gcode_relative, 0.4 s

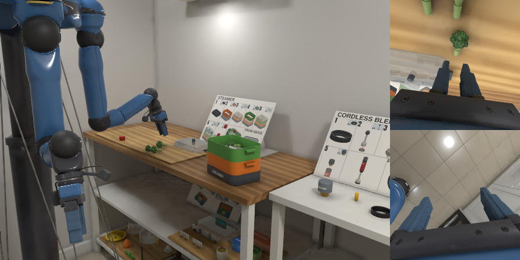R 288 -536 84, 19 -29 -94, 27 -90 33, 94. L 338 524 89, 24 24 -94, -70 71 0, 24. Base. Camera 629 -1308 530, -6 97 -22, 100 7 0

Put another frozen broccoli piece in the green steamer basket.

T2 G91 G1 X0.6 Y2.3 Z-51.9 A-0.1 B0.0 C1.1 S28.7
